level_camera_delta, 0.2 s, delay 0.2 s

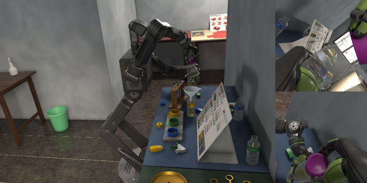R 322 504 1548, 1 100 0, 89 -1 45, 47, tips 15 15 124, 25 77 126, 7 76 125, -10 43 56, -22 42 51. L 297 621 1516, -79 3 -61, -61 -3 79, 26, tips 14 -13 123, 22 -61 127, 5 -47 124, -13 -54 121, -28 -72 109. Base. Camera 1642, -5 41 91, 99 11 0

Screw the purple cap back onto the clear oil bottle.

R501501500501594501485t508542487i496476494m499479492r500499500l500500500 L501500500501499499485t504466493i497531488m500503499r500502499l500501500 B500500500
